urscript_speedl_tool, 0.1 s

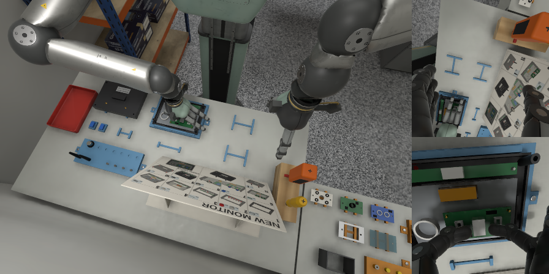R -108 753 355, 6 100 -2, 96 -6 -26, 22, tips 0 -21 128, 23 97 134, 0 19 131, -23 94 137. L 191 517 216, 1 100 1, -8 1 -100, 126, tips 0 76 145, 23 -74 147, 0 -74 147, -23 -74 147. Base. Camera 789, -2 94 35, 100 2 0

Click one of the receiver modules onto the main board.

speedl(in_tool([0.000, 0.007, -0.051, 0.00, 0.00, 0.00]), a=5) # right
rq_move(209) # right
set_thumb([0.000, 0.000, 0.000]) # right
set_index([0.000, 0.013, -0.011]) # right
set_middle([0.000, 0.000, 0.000]) # right
set_ring([0.000, 0.000, 0.000]) # right
speedl(in_tool([0.000, 0.000, 0.000, 0.00, 0.00, 0.00]), a=5) # left
rq_move(0) # left
set_thumb([0.000, 0.000, 0.000]) # left
set_index([0.000, 0.000, 0.000]) # left
set_middle([0.000, 0.000, 0.000]) # left
set_ring([0.000, 0.000, 0.000]) # left
set_base([0.000, 0.000, 0.00])
